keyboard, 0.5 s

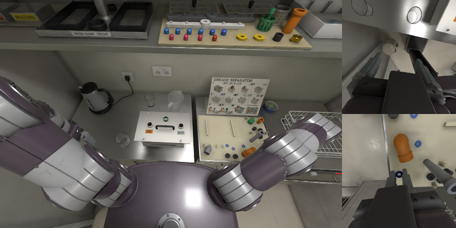R 584 828 268, 1 100 0, -12 0 99, 20. L -391 546 218, 0 100 1, 100 0 -3, 94. Base. Camera 904, 0 83 56, 100 0 0

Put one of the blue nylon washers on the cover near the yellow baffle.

R> a72 r75 w31 x20
